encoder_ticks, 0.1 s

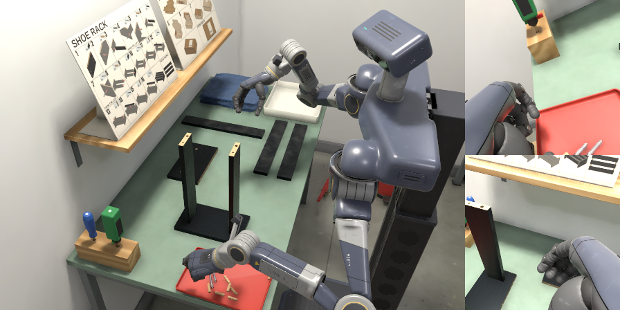R joints 45 70 -42 118 70 -99 64, 443 -117 372, 0 50 -87, 100 -1 -1, 50, tips 15 14 125, 21 79 125, 4 79 126, -12 80 122, -28 82 109. L joints 99 56 -103 110 45 -52 33, 439 329 84, 7 -20 -98, -98 -20 -3, 29, tips 16 -16 109, 16 -75 108, 6 -44 74, -10 -40 67, -21 -39 60. Torso joints 607. Base. Camera 138 1000 1093, 24 -75 -62, -95 -31 0
2554,2846,1573,3390,2841,919,2776,50,15,14,125,21,79,125,4,79,126,-12,80,122,-28,82,109,3173,2680,880,3300,2555,1459,2424,29,16,-16,109,16,-75,108,6,-44,74,-10,-40,67,-21,-39,60,607,0,0,2048

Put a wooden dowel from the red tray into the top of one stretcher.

2555,2845,1572,3390,2840,920,2776,50,16,14,125,21,79,125,4,79,126,-13,79,121,-28,82,109,3235,2631,824,3286,2495,1496,2498,14,17,-26,107,18,-63,108,6,-44,74,-10,-40,67,-21,-39,59,607,0,0,2048
